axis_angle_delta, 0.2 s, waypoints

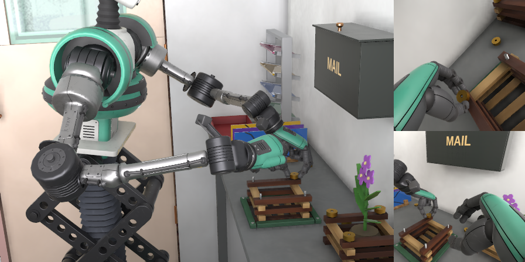R 454 -297 212, 7 70 -71, 84 34 43, 32, tips 15 23 125, 24 71 126, 6 70 125, -10 40 66, -22 39 59. L 547 -51 88, 0 1 -100, -100 7 0, 18, tips 16 -30 124, 24 -64 125, 6 -64 125, -10 -40 61, -21 -40 55. Base. Camera 402 -1432 641, -8 95 -29, 100 8 -4

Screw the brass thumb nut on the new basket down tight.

right position: 0.0 0.0 0.0; rotation: -0.23 0.94 0.24 0.4; gripper: 3.3; thumb: 0.0 0.0 0.0; index: 0.0 0.0 0.0; middle: 0.0 0.0 0.0; ring: 0.0 0.0 -0.1; little: 0.0 0.0 0.0
left position: 0.0 0.0 0.0; rotation: -0.01 0.02 -1.00 45.9; gripper: 0.3; thumb: 0.0 -1.1 -0.3; index: -0.1 0.5 -0.2; middle: 0.0 0.6 -0.2; ring: 0.0 -0.1 -0.4; little: 0.0 -0.1 -0.3
base: 0.0 0.0 0.0
